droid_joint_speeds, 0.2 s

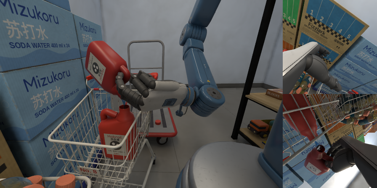R joints 15 25 -91 89 -93 -87 2, 498 -67 711, 75 -47 47, 59 79 -16, 14, tips 22 51 176, 33 89 177, 8 84 178, -14 61 79, -31 60 72. L joints -9 49 -6 142 26 -49 102, 594 204 1005, 41 -80 -44, -88 -48 5, 136, tips 21 15 175, 30 -148 177, 6 -149 178, -18 -150 173, -40 -147 146. Torso joints 376. Camera 418 355 810, 7 -93 -35, -100 -6 -3

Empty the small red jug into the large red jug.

[0.01, -0.09, -0.05, -0.24, -0.25, -0.13, -0.02, 1.00, 0.000, 0.000, 0.000, 0.000, 0.000, 0.000, 0.000, 0.000, 0.000, 0.000, 0.000, 0.000, 0.000, 0.000, 0.000, 0.00, 0.00, 0.00, 0.00, 0.00, 0.00, 0.00, 0.00, 0.000, 0.000, 0.000, 0.000, 0.000, 0.000, 0.000, 0.000, 0.000, 0.000, 0.000, 0.000, 0.000, 0.000, 0.000, 0.000]
